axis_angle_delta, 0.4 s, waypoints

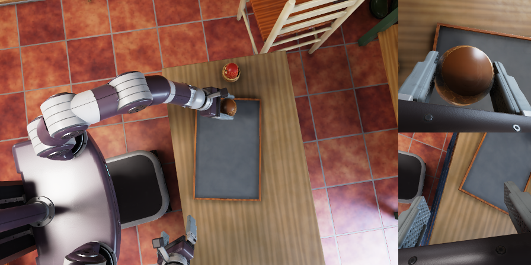R 319 -159 300, 17 55 -82, 88 29 38, 94. L 588 183 151, 66 -22 -72, -32 -95 0, 64. Base. Camera 414 -14 1416, 4 11 -99, 97 -26 1

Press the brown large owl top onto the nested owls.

right position: 0.0 0.0 0.0; rotation: 0.11 0.99 0.05 0.1
left position: 3.4 6.6 2.2; rotation: 0.00 -0.02 1.00 9.9; gripper: 5.4
base: 0.0 0.0 0.0
